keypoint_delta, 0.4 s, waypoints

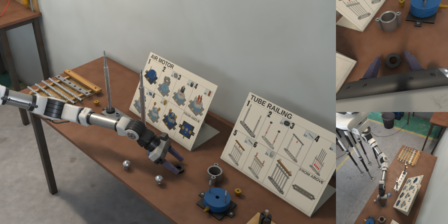R 35 1094 1171, 74 64 -20, -25 -1 -97, 66. Base. Camera 1117, 0 58 81, 100 0 0

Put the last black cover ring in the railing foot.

R499512500 B500500500
